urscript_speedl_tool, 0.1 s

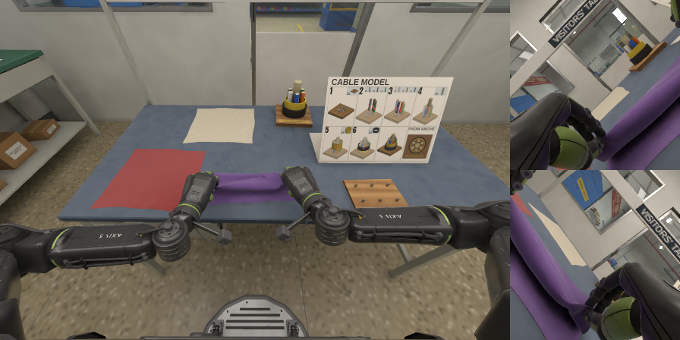R 104 469 368, -1 78 62, -41 -57 71, 0, tips 16 42 122, 21 56 124, 4 56 124, -12 52 122, -28 54 110. L -129 464 349, 1 77 64, -21 63 -75, 0, tips 16 -46 121, 22 -57 126, 4 -54 124, -13 -51 122, -28 -53 109. Base. Head 0 48. Camera 1322, 0 74 67, 100 0 0

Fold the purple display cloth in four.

speedl(in_tool([0.006, -0.017, -0.003, -0.08, -0.02, -0.01]), a=5) # right
rq_move(255) # right
set_thumb([0.000, 0.000, 0.000]) # right
set_index([0.000, 0.000, 0.000]) # right
set_middle([0.000, 0.000, 0.000]) # right
set_ring([0.000, 0.000, 0.000]) # right
set_little([0.000, 0.000, 0.000]) # right
speedl(in_tool([0.002, 0.020, -0.005, 0.06, -0.01, -0.01]), a=5) # left
rq_move(255) # left
set_thumb([0.000, 0.000, 0.000]) # left
set_index([0.000, 0.000, 0.000]) # left
set_middle([0.000, 0.000, 0.000]) # left
set_ring([0.000, 0.000, 0.000]) # left
set_little([0.000, 0.000, 0.000]) # left
set_base([0.000, 0.000, 0.00])
set_head([0.00, 0.00])
